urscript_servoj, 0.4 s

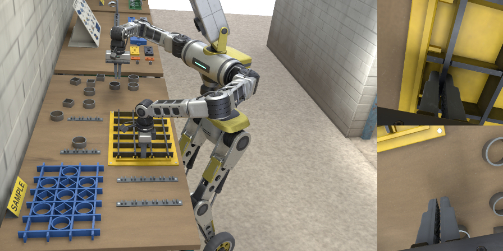R joints 86 84 -74 125 -83 100 -19, 325 -345 152, 0 0 -100, 87 -49 0, 4. L joints 95 29 -111 93 -86 72 33, 463 114 23, 0 0 -100, -49 -87 0, 6. Torso joints 400. Base. Camera 1223 1248 975, -56 -65 -51, -79 61 10
servoj([1.5072, 1.4701, -1.2903, 2.1814, -1.4515, 1.7508, -0.3358]) # right
rq_move(246) # right
servoj([1.6610, 0.4992, -1.9320, 1.6178, -1.4997, 1.2510, 0.5771]) # left
rq_move(242) # left
set_torso([0.400])
set_base([0.000, 0.000, 0.0000])

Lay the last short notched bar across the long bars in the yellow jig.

servoj([1.4684, 1.5275, -1.2978, 2.0531, -1.4956, 1.7228, -0.4465]) # right
rq_move(239) # right
servoj([1.6843, 0.5130, -1.9199, 1.6402, -1.4904, 1.2660, 0.5828]) # left
rq_move(212) # left
